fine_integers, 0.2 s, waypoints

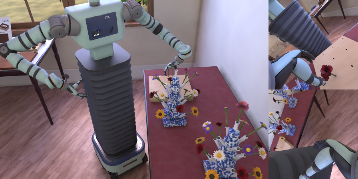R 122 -202 1001, -33 92 -22, 54 -1 -84, 81, tips 13 -10 103, 18 89 104, 3 90 105. L 171 439 892, 0 0 -100, 38 93 0, 62, tips 13 -2 105, 20 -77 105, 5 -77 105. Base. Camera 1235 -427 1781, -71 37 -60, 50 87 -6
12161,-20225,100072,-16287,-7631,-1358,8060,1264,-1037,10329,1781,8898,10428,341,8962,10528,17089,43925,89249,6023,30819,32,6227,1285,-192,10452,1996,-7683,10541,545,-7674,10527,0,0,0

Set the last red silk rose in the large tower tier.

12174,-20212,100073,-16276,-7635,-1371,8060,1258,-1031,10331,1785,8896,10429,337,8961,10529,17211,44053,85842,6026,30821,28,5449,1285,-692,10452,1996,-7183,10541,545,-7174,10527,9,10,0
